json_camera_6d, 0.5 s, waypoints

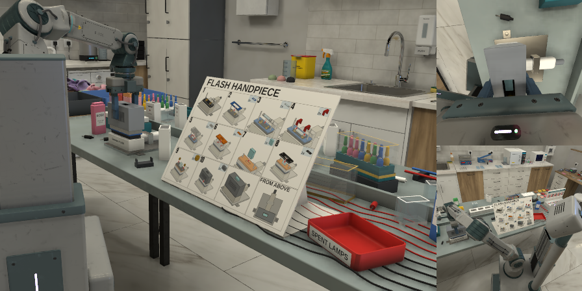R -301 -101 1423, -4 97 24, 76 -13 64, 56. Base. Camera 384, 2 -97 -25
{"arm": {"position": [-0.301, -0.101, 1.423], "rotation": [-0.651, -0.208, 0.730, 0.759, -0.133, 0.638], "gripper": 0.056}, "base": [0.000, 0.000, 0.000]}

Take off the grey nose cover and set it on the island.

{"arm": {"position": [-0.349, -0.192, 1.409], "rotation": [-0.650, -0.212, 0.730, 0.759, -0.137, 0.636], "gripper": 0.044}, "base": [0.000, 0.000, 0.000]}
